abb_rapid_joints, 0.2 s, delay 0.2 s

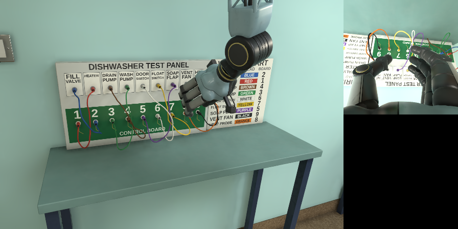R joints -37 44 -22 141 22 -42 -69, 627 60 219, 70 -19 -69, 27 96 0, 45, tips 0 -35 176, 30 33 178, 0 33 178, -30 33 178. Torso joints 705. Camera 118 626 450, 70 -62 -34, -66 -75 3
MoveAbsJ [-37.3,44.0,-21.7,140.6,21.5,-41.5,-69.2], vmax, fine, tool0;
g_MoveTo 45.2;
Set_thumb [0.0,-35.0,176.2];
Set_index [30.3,33.5,178.2];
Set_middle [0.0,33.5,178.2];
Set_ring [-30.3,33.4,178.1];
Set_torso [704.9];

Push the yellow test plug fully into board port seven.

MoveAbsJ [-39.6,30.7,-29.0,135.5,11.1,-9.2,-68.0], vmax, fine, tool0;
g_MoveTo 80.1;
Set_thumb [0.0,-53.8,176.2];
Set_index [30.3,52.1,178.3];
Set_middle [0.0,51.7,178.2];
Set_ring [-30.3,52.0,178.1];
